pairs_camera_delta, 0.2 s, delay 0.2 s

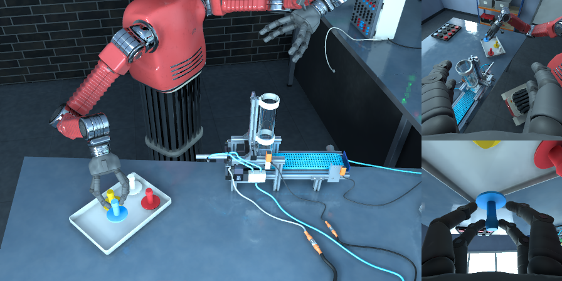R -299 185 1260, 22 97 14, 93 -25 27, 46, tips 18 -31 147, 18 31 147, -18 18 149, -18 -18 150. L 216 -302 1280, -73 68 3, -50 -57 66, 126, tips 18 74 146, 18 -74 147, -18 -74 147, -18 74 147. Camera 1081, 0 -76 -66

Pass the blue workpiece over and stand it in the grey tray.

R: position x=-8 y=+23 z=+12 rotation rx=-0.3 ry=+1.8 rz=+1.9 grip=-1 thumb thumb_x=+0 thumb_y=+0 thumb_z=+0 index index_x=+0 index_y=+0 index_z=-1 middle middle_x=+0 middle_y=-13 middle_z=-4 ring ring_x=+0 ring_y=+13 ring_z=-4 | L: position x=+0 y=+0 z=+0 thumb thumb_x=+0 thumb_y=+0 thumb_z=+0 index index_x=+0 index_y=+1 index_z=+0 middle middle_x=+0 middle_y=+0 middle_z=+0 ring ring_x=+0 ring_y=-1 ring_z=+0
